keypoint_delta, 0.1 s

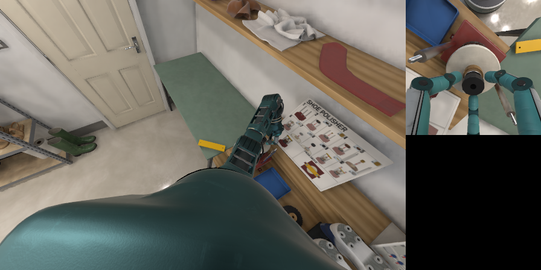R 342 667 374, 0 100 0, -59 0 81, 45, tips 0 -31 152, 27 15 152, -27 15 152. Camera 929, 0 86 51, 100 0 0

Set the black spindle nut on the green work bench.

R500500500496500504503500494t500505500i496498500m504498500
